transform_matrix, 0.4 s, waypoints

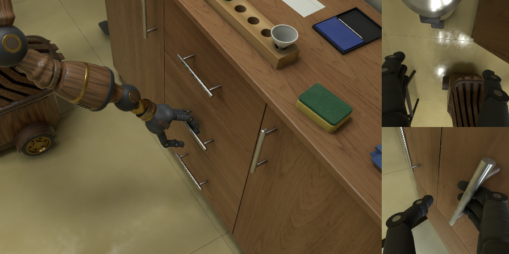R 375 -665 62, 60 -39 -70, 79 20 58, 41, tips 0 -30 145, 23 29 146, 0 29 146, -23 31 147. L 459 237 231, 0 0 -100, 0 -100 0, 126, tips 0 76 145, 23 -74 147, 0 -74 147, -23 -74 147. Camera -82 -1356 1186, 34 50 -79, 85 -52 4
right matrix: 0.087 0.794 0.602 0.375 0.901 0.196 -0.388 -0.665 -0.426 0.576 -0.698 0.062; gripper: 0.041; thumb: 0.000 -0.030 0.145; index: 0.023 0.029 0.146; middle: 0.000 0.029 0.146; ring: -0.023 0.031 0.147
left matrix: 1.000 0.000 -0.001 0.459 0.000 -1.000 0.000 0.237 -0.001 0.000 -1.000 0.231; gripper: 0.126; thumb: 0.000 0.076 0.145; index: 0.023 -0.074 0.147; middle: 0.000 -0.074 0.147; ring: -0.023 -0.074 0.147

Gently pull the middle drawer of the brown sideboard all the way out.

right matrix: 0.082 0.786 0.613 0.327 0.889 0.221 -0.401 -0.667 -0.451 0.578 -0.681 0.061; gripper: 0.042; index: 0.023 0.028 0.147; ring: -0.023 0.028 0.146
